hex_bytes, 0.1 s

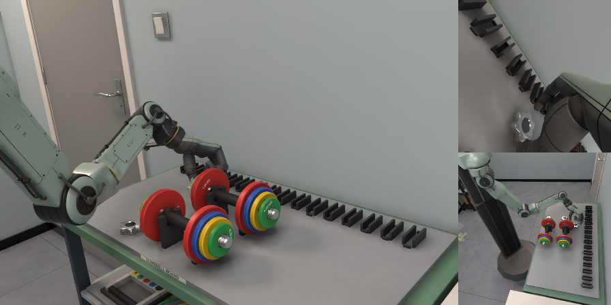R -85 497 1148, 29 91 -30, 75 -2 66, 43, tips 20 13 149, 19 99 150, 8 52 89, -13 48 79. Base. Camera 554, -3 33 94, 100 8 0

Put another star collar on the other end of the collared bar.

8188038507FC80C7F89F1800800800800800800800800800800800800800800800
